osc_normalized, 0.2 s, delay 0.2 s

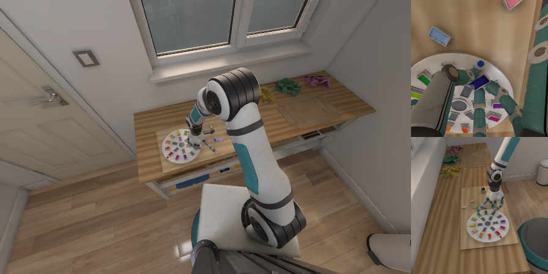R 467 287 67, 1 -1 -100, -81 58 -1, 20, tips 0 -17 147, 109 -36 133, 11 15 147, -11 15 146, -106 -35 135. Camera 11 195 886, 54 5 -84, 9 -100 0

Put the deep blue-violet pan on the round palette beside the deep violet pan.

[-0.075, 0.055, -0.048, 0.003, -0.005, -0.007, 0.79, 0.000, 0.000, 0.000, 0.000, 0.000, 0.000, 0.000, 0.000, 0.000, 0.000, 0.000, 0.000, 0.000, 0.000, 0.000]
